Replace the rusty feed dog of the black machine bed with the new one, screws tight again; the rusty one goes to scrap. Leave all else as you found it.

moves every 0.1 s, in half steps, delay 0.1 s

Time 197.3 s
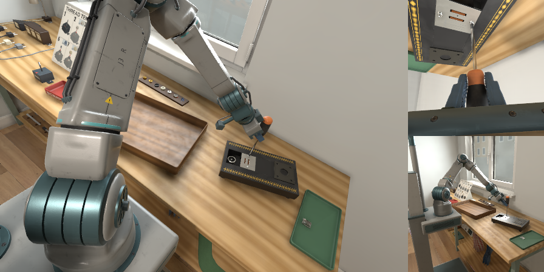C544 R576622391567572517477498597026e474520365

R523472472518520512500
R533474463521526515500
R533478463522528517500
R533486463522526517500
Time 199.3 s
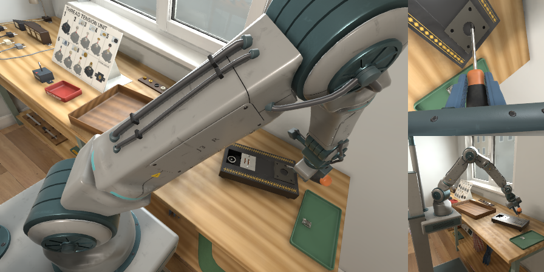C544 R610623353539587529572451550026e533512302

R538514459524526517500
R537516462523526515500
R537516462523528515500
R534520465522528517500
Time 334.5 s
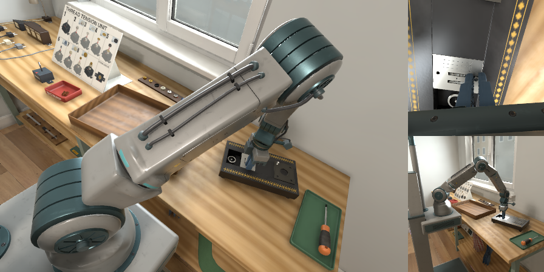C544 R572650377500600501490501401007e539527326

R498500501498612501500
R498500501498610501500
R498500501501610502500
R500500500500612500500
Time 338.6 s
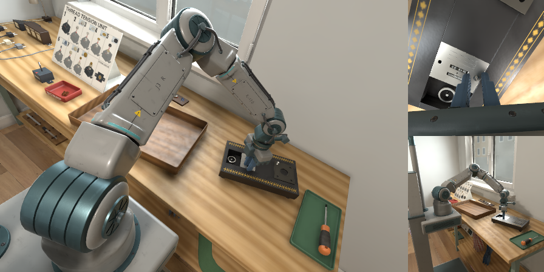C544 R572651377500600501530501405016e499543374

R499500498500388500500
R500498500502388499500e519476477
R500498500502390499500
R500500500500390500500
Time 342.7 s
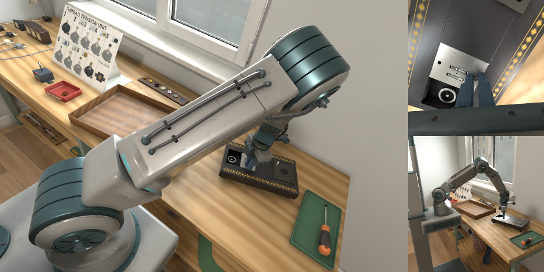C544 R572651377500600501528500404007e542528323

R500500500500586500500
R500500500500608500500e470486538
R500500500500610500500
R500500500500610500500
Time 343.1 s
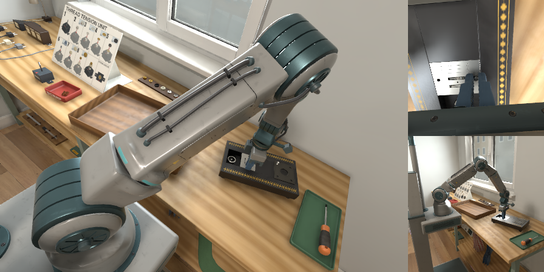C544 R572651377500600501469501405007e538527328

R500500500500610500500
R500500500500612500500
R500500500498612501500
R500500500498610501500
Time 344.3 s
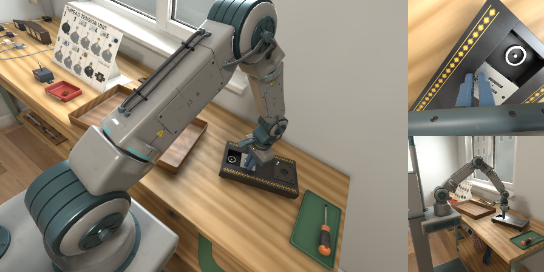C544 R572651377500600501458499591007e521526349

R500500500500610500500
R500500500500612500500
R500500500500612500500
R500500500500610500500e468518538
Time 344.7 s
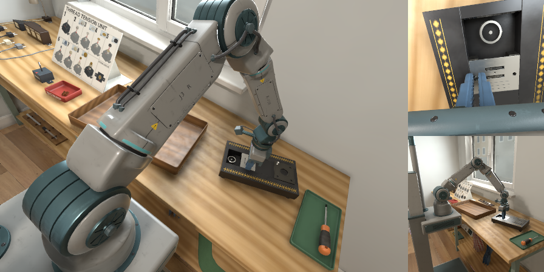C544 R572651377500600501526499596007e516528355

R500500500500610500500
R500500500500610500500
R500500500500612500500
R500500500500612500500
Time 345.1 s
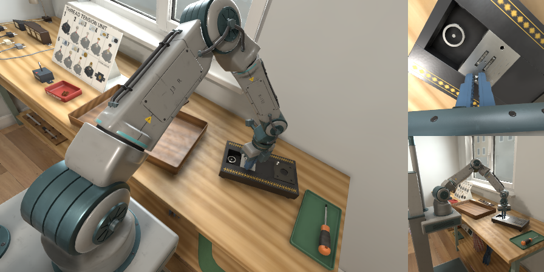C544 R572651377500600501592500540007e510532362

R500500500500610500500
R500500500500610500500
R500500500500612500500
R500500500500612500500
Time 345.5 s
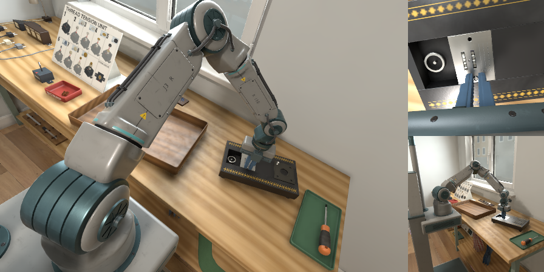C544 R572651377500600501596500471007e505536368

R500500500500610500500
R500500500500610500500
R500500500500604500500e477530524
R500500500500568500500
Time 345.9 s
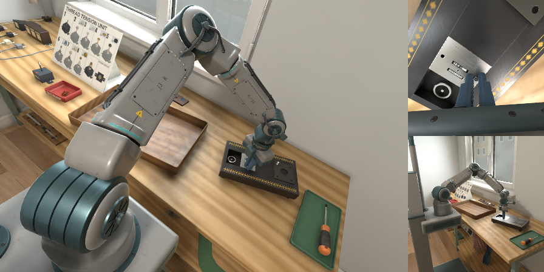C544 R572651377500600502538501408007e500541372

R500500500498528501500
hold
hold
R500500500500500500510
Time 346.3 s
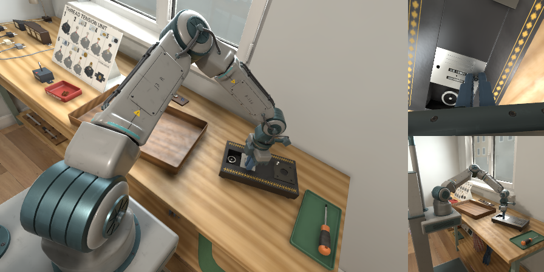C544 R572651377500600501518501402008e498544375

hold
hold
hold
R500498500
R500492500
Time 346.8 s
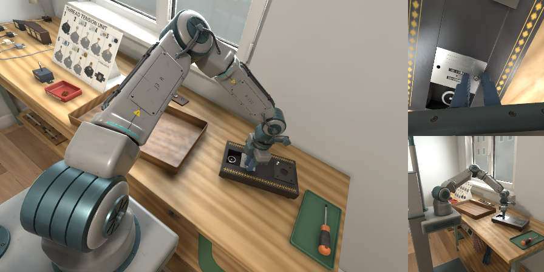C544 R572651377500600501518501402018e498544375

R504484500500496500500
R526474505500484500500
R554470513500470500500
R576476518500464500500
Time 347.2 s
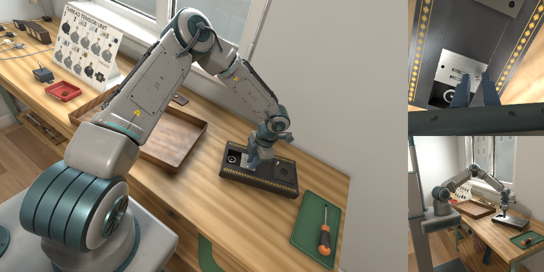C544 R574648378500600501522501403018e499543374

R581488520500462500500
R583496519500462500500
R583500521502462499500
R581500520502464499500
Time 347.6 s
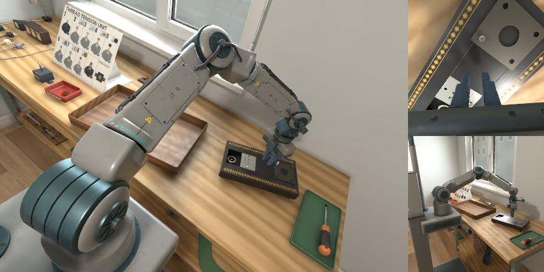C544 R592644382500600500550500414018e511548370

R572500519502468499500
R545500510500480500500
hold
R501498502
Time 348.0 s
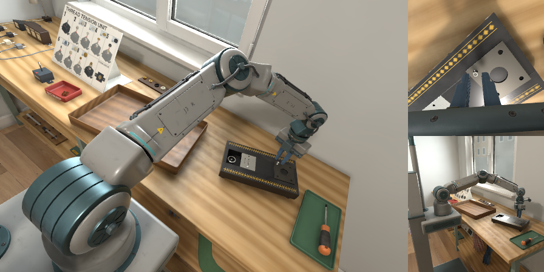C544 R604645385500600500566501425018e524556366

hold
hold
R500502500502456499500
R500502500502410499500
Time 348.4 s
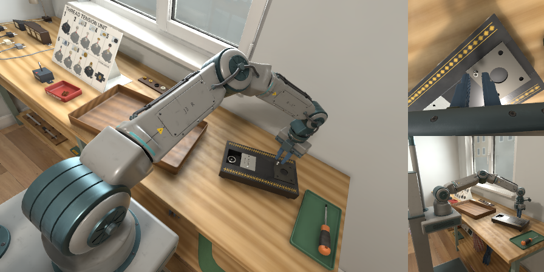C544 R604644385500600501567501426018e524556365

R502502499502388499500e508488488
R500502500500386500500
R498504501499386498500
R500502500499386498500
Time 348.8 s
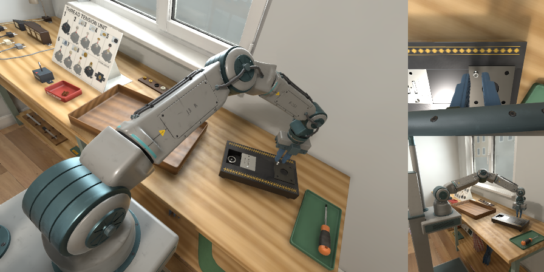C544 R604645385500600501600500496018e525553363

R501500497500386500500
R500502500500386500500
R500502500500386500500
R500502500500386500500
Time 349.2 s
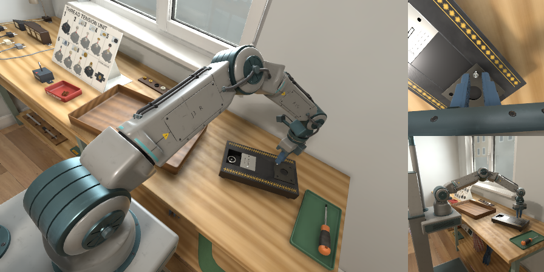C544 R604646385501600501571499570018e528550359

R500502500500386500500e513492484
R500502500500386500500
R498502501500386500500
R500502500500388500500
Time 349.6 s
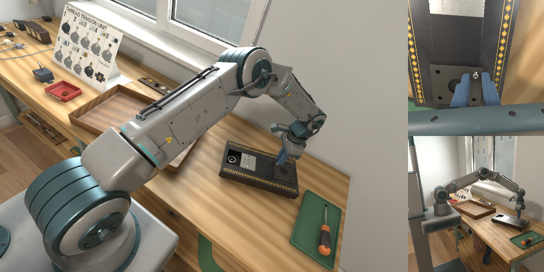C544 R604646385500600501498499600018e531548356

R500502500500388500500
R500502500499386498500
R500502500500386500500
R500502500500386500500
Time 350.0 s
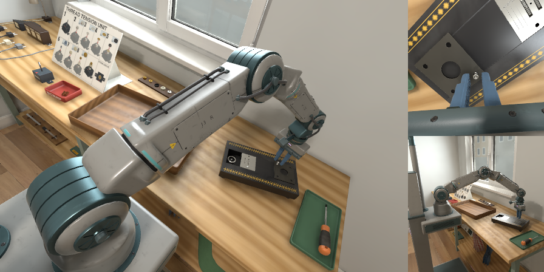C544 R604646385500600501426500567018e535546351

R502502499500386500500
R500502500500386500500
R500502500500386500500
R500502500502388499500e512498480
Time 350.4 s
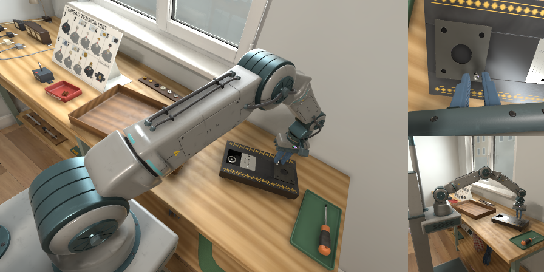C544 R604647385500600501400500492018e539545346

R500502500502388499500
R498502501499386498500
R500502500499386498500
R500502500500386500500
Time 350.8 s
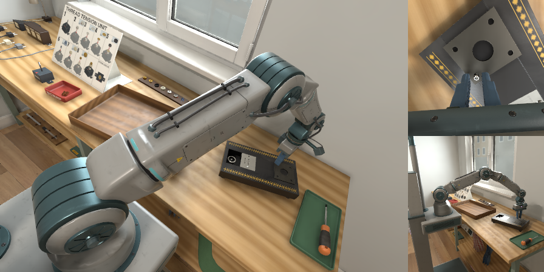C544 R604647385500600501438501422018e542545341

R499504498500386500500
R500504500500386500500
R500502500500386500500
R500502500500394500500
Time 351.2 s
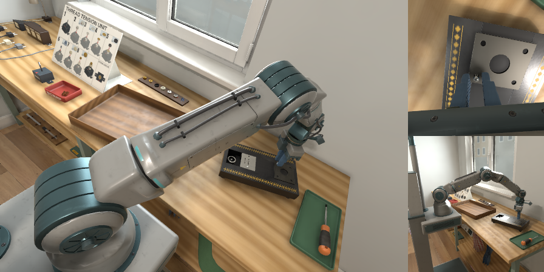C544 R604648385500600501514501401018e545546336

R500500500502432499500
R500500500
R500500500500496500500
hold
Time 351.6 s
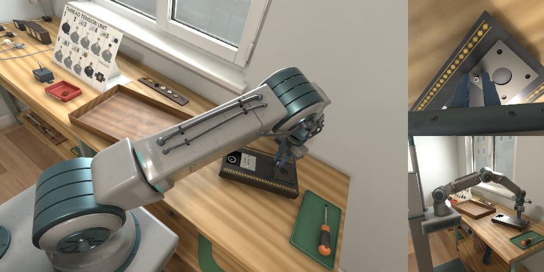C544 R604648385500600501552501415018e548547332

hold
R500500500500500500482
hold
hold
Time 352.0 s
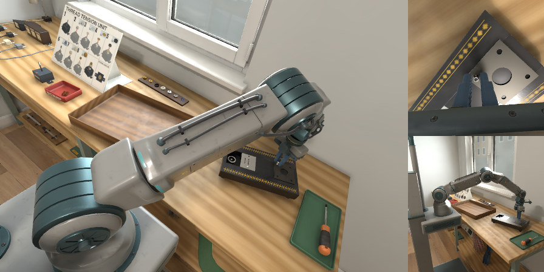C544 R604648385500600501552501415008e548547332

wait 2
R500496500
R500490500
R500484500
R492484501
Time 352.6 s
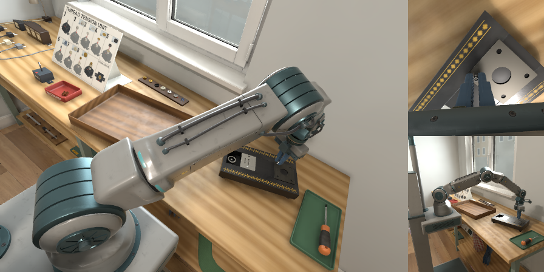C544 R604647385500600501552501415007e548546332

R461486509
R423490517
R399494522
R395502522
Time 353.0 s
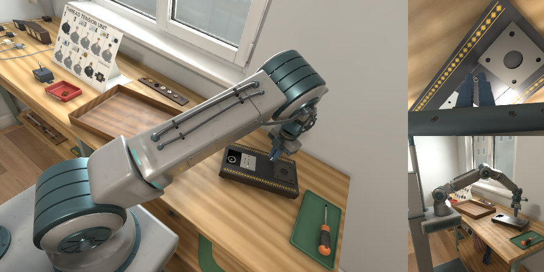C544 R594645387500600501552501415007e544540333

R407512519
R425518517e469476525
R457514510e480488521
Re493496509
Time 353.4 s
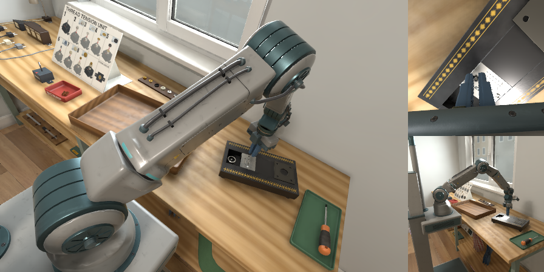C544 R576647391500600501552501415007e537532337

hold
R500500500
hold
R500504500
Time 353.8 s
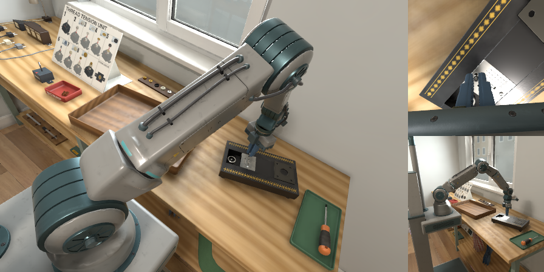C544 R575647391500600501552501415007e536531338

R502508499
R500510500
R500510500
R500508500
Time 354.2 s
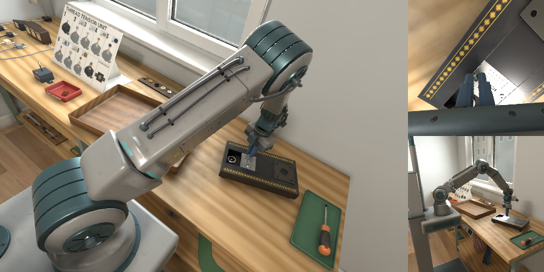C544 R575649391500600501552501415007e536532338

R500508500500508500500
R500504500500546500500
R500504500500588500500
R500504500500610500500
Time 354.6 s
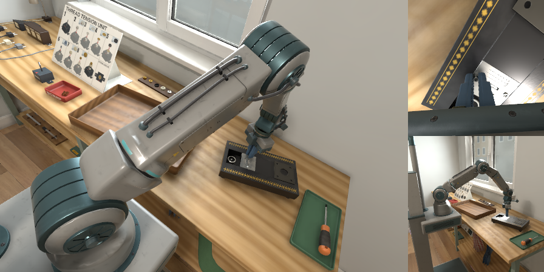C544 R575650391500600501533501406007e536532339

R500504500500616500500
R500504500500616500500
R500504500500616500500
R500504500498616501500
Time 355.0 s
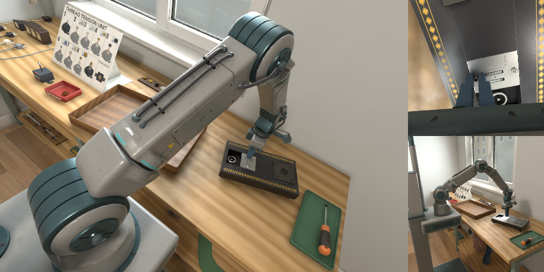C544 R575650391500600501455501411007e530531345

R500504500498616501500
R500504500500616500500
R501504502500616500500e467508537
R501504502500616500500
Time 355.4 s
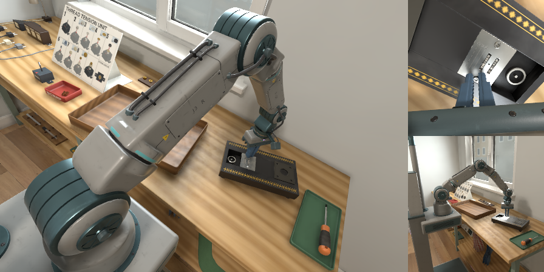C544 R575650391500600501407501463007e525532351

R501504502500616500500
R501504502500616500500
R501504502500616500500
R501504502500616500500
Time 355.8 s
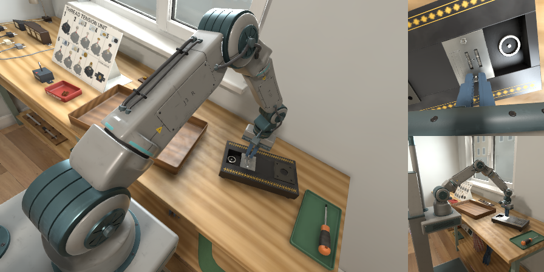C544 R575650391500600501414500552007e519533358

R501504502500616500500
R501504502500616500500e469520531
R503502501500616500500
R503502501500616500500
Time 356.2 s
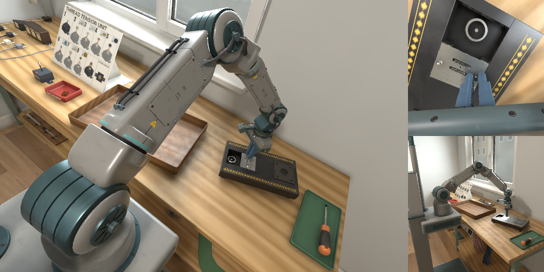C544 R575650391500600501480499598007e513536363

R502502499500616500500
R502502499499616498500
R502502499499616498500
R502502499500616500500e472528528
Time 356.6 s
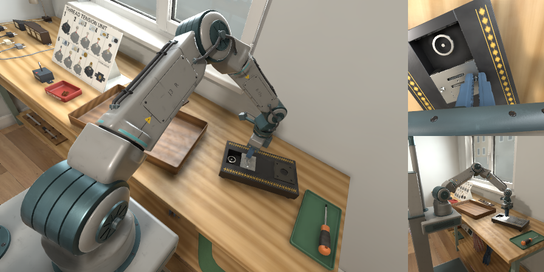C544 R575650392500600501558499582007e508540369

R500502500500616500500
R500502500499616498500
R500502500500616500500
R500502500500616500500
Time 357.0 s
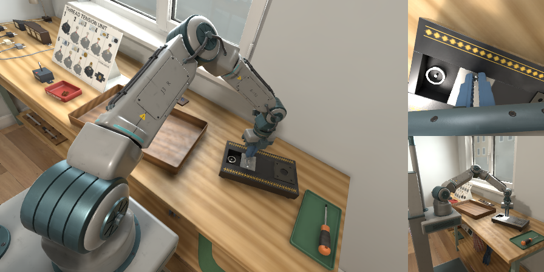C544 R575650392500600501599500513007e503545374

R500502500500616500500
R500502500500616500500e481528518
R500502500500616500500
R500502500500614500500
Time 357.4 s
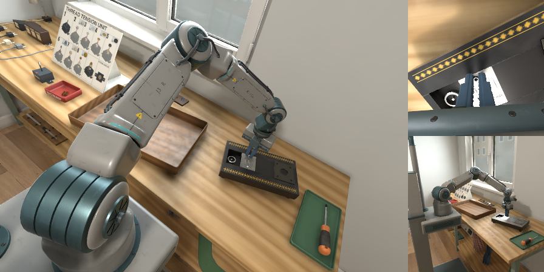C544 R575650392500600501577501436007e499550377

R500502500500606500500
R500502500500568500500e489522511
R500502500500528500500
hold
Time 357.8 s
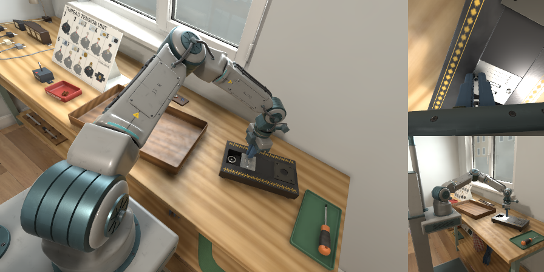C544 R575650392500600501526501403007e497554379

hold
R500502500500500500510
R500502500500500500509
hold
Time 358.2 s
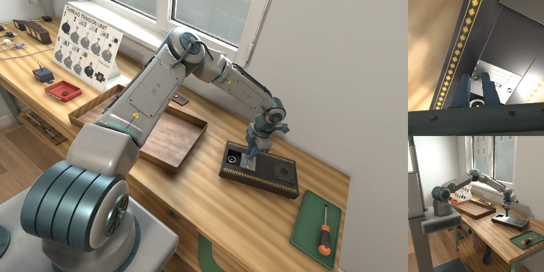C544 R575651392500600501525501403016e496555380

hold
R500500500500492500500
R500500500500454500500
R500500500500414500500
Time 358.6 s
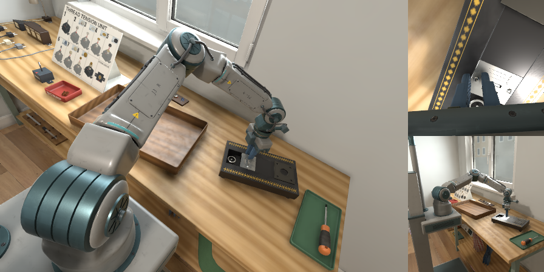C544 R575651392500600501530501405016e496555380

R500498500500392500500
R500498500500388500500
R500500500500388500500e515480488
R502500499500388500500
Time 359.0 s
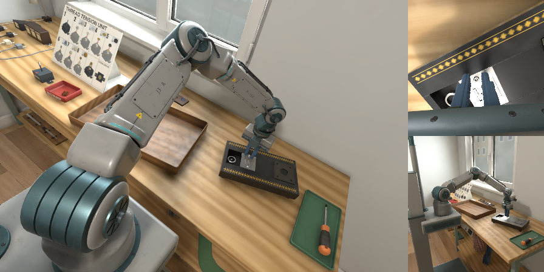C544 R575651392500600501587501451016e499550377

R500500500500386500500
R500498500500386500500
R499498498500388500500e517478483
R500498500500388500500
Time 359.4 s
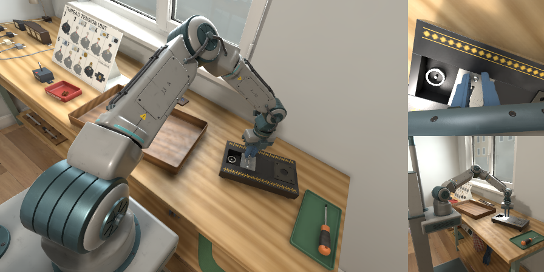C544 R575651392500600501595500530016e503545374

R500500500500388500500
R500500500500388500500
R500500500500388500500
R500500500500388500500e521480477
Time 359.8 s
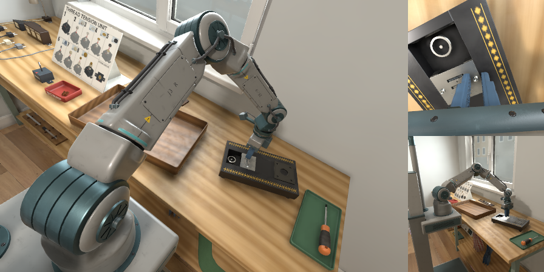C544 R575651392500600501553499584016e507541369

R500500500500388500500
R500500500500388500500
R500498500500388500500
R500498500500388500500e522484474
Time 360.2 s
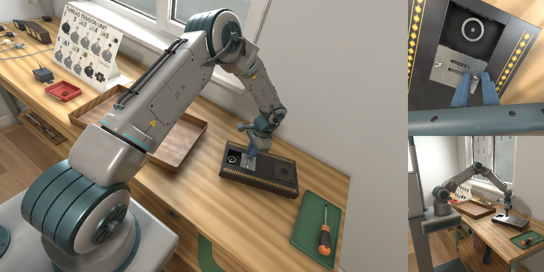C544 R575651392500600501466499594016e512537364

R499500498500386500500
R499500498500386500500
R502498499500388500500
R500500500500388500500
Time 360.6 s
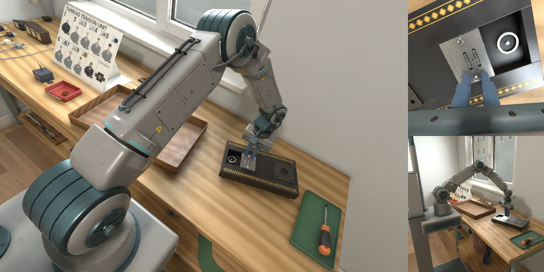C544 R575650391500600501413500549016e518534358

R500500500500388500500e525492475
R500500500500388500500
R498498501500388500500
R500500500500388500500
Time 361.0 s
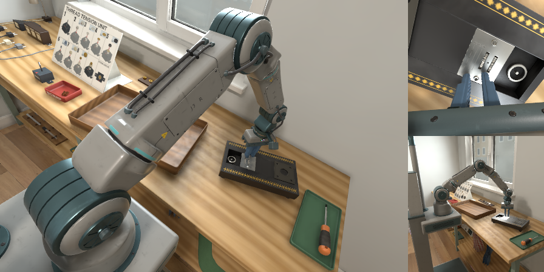C544 R575650391500600501408500462016e523532353

R500500500500388500500
R500500500500388500500
R500500500502388499500
R499500498502388499500e523502472
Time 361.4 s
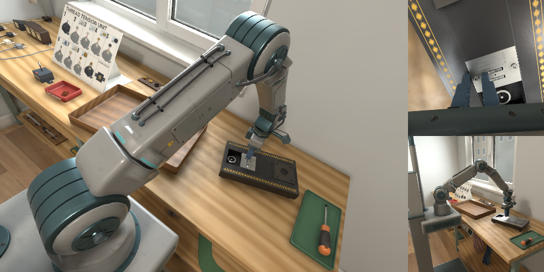C544 R575650391500600500464500407016e529532346

R500500500500388500500
R500500500500396500500
R502500499500434500500
R499500498500474500500
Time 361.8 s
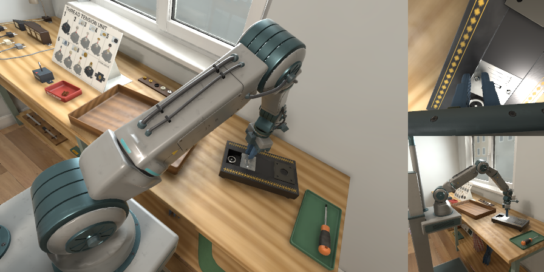C544 R575650391500600501537501407016e535532340

hold
hold
R502498499500500500484
hold
